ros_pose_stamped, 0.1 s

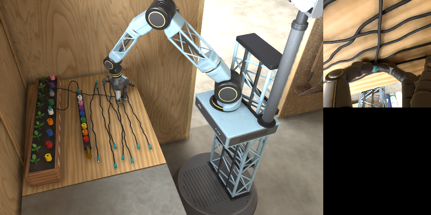R 514 -403 886, -14 6 -99, -53 -85 3, 10, tips 0 -22 155, 30 125 156, 0 11 160, -30 124 158. Base. Camera 823 1014 2073, -28 -70 -66, -93 36 2
pose: {position: {x: 0.5138, y: -0.4026, z: 0.8855}, orientation: {x: -0.958, y: 0.275, z: 0.076, w: 0.007}}
gripper: {position: 0.0102}
thumb: {thumb_x: 0.0000, thumb_y: -0.0223, thumb_z: 0.1549}
index: {index_x: 0.0303, index_y: 0.1252, index_z: 0.1563}
middle: {middle_x: 0.0000, middle_y: 0.0113, middle_z: 0.1601}
ring: {ring_x: -0.0303, ring_y: 0.1239, ring_z: 0.1578}
base: {forward: 0.0000, left: 0.0000, turn_left: 0.000}

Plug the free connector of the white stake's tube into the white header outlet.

pose: {position: {x: 0.5134, y: -0.4044, z: 0.8805}, orientation: {x: -0.958, y: 0.277, z: 0.080, w: 0.006}}
gripper: {position: 0.0055}
thumb: {thumb_x: 0.0000, thumb_y: -0.0215, thumb_z: 0.1568}
index: {index_x: 0.0303, index_y: 0.1246, index_z: 0.1568}
middle: {middle_x: 0.0000, middle_y: 0.0053, middle_z: 0.1581}
ring: {ring_x: -0.0303, ring_y: 0.1252, ring_z: 0.1573}
